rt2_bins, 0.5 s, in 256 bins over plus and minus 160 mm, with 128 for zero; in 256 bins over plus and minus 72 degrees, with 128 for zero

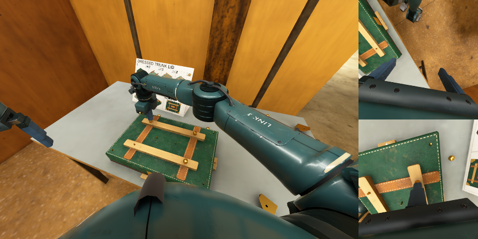R 569 56 117, -1 -1 -100, 87 -49 -1, 0. L 309 331 304, 1 0 -100, -34 94 0, 110. Base. Head -10 45. Camera 107 -14 547, 70 -12 -71, -17 -98 0

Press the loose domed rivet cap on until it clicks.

0 128 128 124 128 128 128 255 128 128 128 128 128 128 0 128 128 128 128 128
